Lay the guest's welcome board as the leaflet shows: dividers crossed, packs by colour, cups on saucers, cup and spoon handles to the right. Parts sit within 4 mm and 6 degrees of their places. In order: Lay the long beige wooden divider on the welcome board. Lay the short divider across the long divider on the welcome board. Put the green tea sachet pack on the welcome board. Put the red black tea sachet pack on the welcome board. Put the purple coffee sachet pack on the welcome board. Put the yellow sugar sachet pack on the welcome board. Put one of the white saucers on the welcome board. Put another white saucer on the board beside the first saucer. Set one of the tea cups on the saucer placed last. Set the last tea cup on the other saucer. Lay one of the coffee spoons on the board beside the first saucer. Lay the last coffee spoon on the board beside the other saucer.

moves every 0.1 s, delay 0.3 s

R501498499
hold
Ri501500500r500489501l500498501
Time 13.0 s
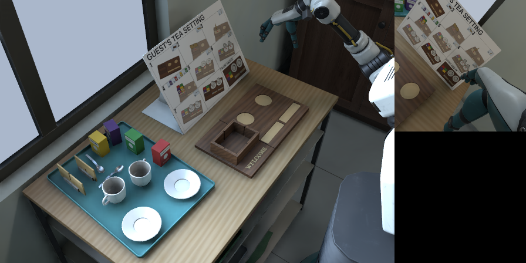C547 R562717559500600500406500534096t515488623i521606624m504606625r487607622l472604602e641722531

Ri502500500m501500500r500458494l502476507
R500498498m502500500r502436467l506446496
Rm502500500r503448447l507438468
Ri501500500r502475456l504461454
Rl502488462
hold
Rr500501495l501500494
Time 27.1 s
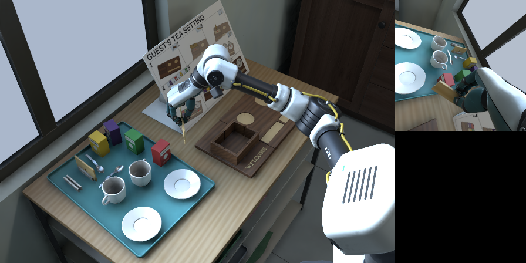C547 R486730478500600500401500484000t515540625i523554625m507554625r490543556l478542551e579706454

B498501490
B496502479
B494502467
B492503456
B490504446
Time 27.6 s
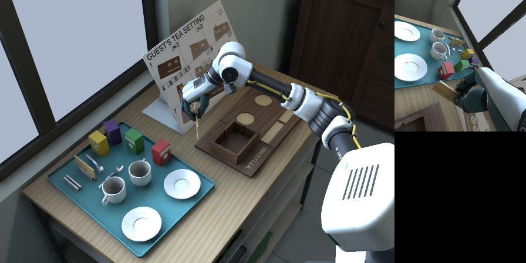C547 R494730482501600500401501488000t515540625i523554625m507554625r490543556l478542551e585706453

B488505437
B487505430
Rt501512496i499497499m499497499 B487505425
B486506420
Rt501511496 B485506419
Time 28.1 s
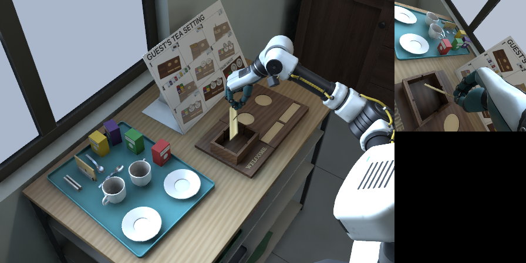C547 R534730495500600500400500510000t515543624i523552624m506550623r490543556l478542551e618705447

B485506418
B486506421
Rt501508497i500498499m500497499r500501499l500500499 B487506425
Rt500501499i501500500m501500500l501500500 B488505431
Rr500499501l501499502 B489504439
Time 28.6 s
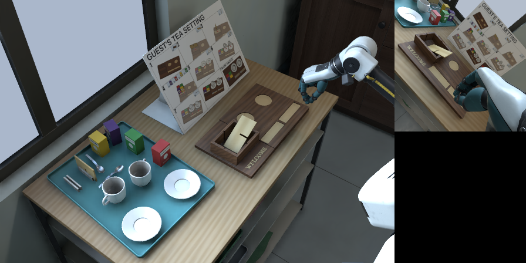C547 R593730499500600500407500538000t515545624i523553625m505551624r490543556l478542551e659706429

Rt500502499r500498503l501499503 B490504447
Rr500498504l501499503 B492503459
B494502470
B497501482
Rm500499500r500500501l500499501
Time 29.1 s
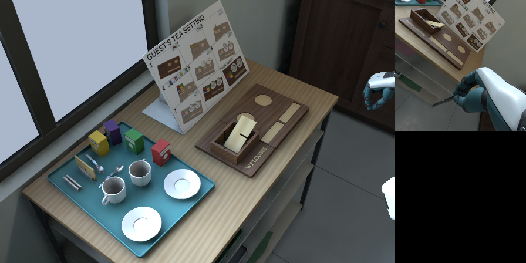C547 R632730492500600500417500556000t515543624i524553625m506552624r490542558l478541553e681706412

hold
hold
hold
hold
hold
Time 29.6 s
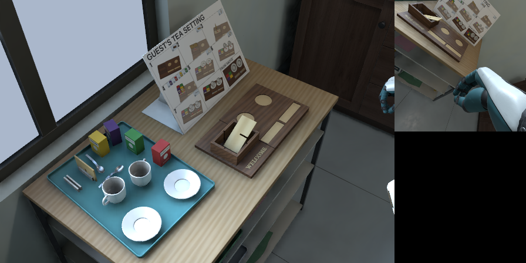C547 R640730489500600500419500559000t515543624i524553625m506552625r490541560l478540555e687706405

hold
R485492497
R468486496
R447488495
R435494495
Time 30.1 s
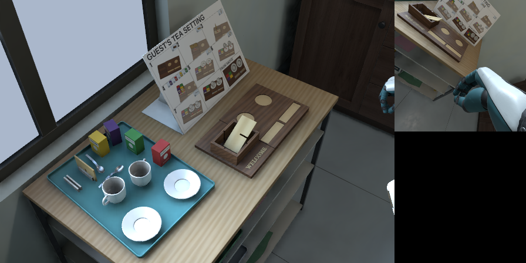C547 R640730489500600500419500559000t515543624i524553625m506552625r490541560l478540555e687706405

R428499495500499500500
R427500495
R427500494
R428500494
R427500494
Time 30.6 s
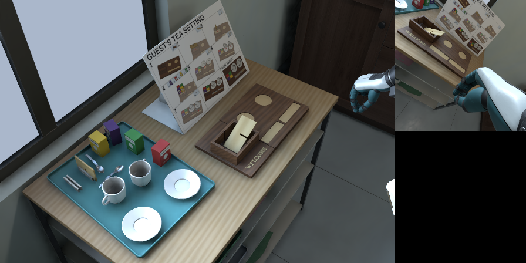C547 R613727487500600500419500559000t515543624i524553625m506552625r490541560l478540555e664723415

R428501494
R427501494500499500500
R427500494
R427500494
R427500494
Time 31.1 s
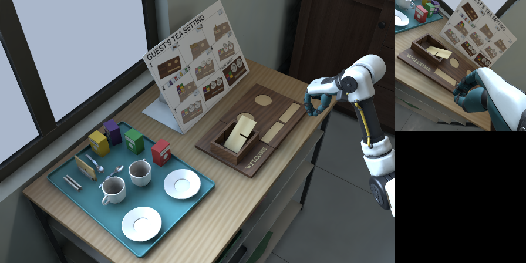C547 R578728483500600499419500558000t515543624i524553625m506552625r490541560l478540555e623733417

R428501495
R428501495501499500500
R431502495
R435503495
R450508496501500500500
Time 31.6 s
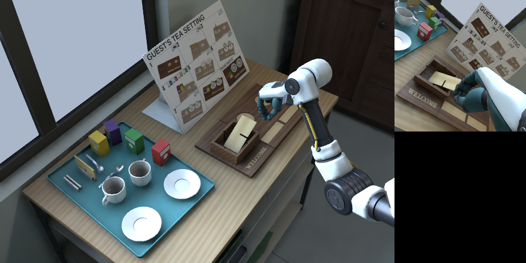C547 R540729479500600499418501557000t515543624i524553625m506552625r490541560l478540555e587725408

R467511497
R485509498
R495503499
hold
hold
